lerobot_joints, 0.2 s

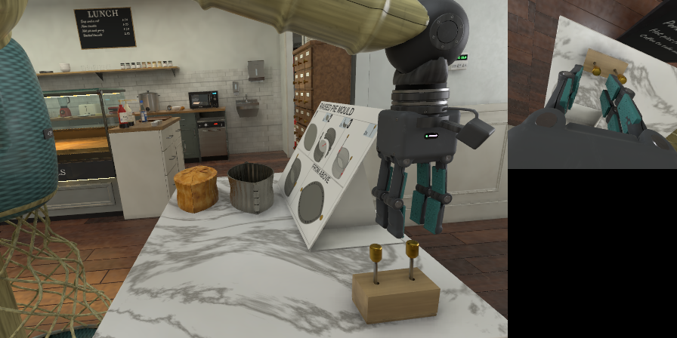R joints 119 42 22 52 -41 -71 -96, 877 -686 131, -1 0 -100, -99 10 1, 42. Torso joints 667. Camera 585 -1006 316, 22 94 -26, 97 -24 -6
{"j1.pos": 118.6, "j2.pos": 42.2, "j3.pos": 21.6, "j4.pos": 51.5, "j5.pos": -41.5, "j6.pos": -71.3, "j7.pos": -96.5, "grip.pos": 37, "t1.pos": 667.4}

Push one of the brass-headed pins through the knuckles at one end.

{"j1.pos": 117.6, "j2.pos": 42.4, "j3.pos": 21.6, "j4.pos": 51.5, "j5.pos": -41.3, "j6.pos": -70.3, "j7.pos": -96.6, "grip.pos": 37, "t1.pos": 667.4}
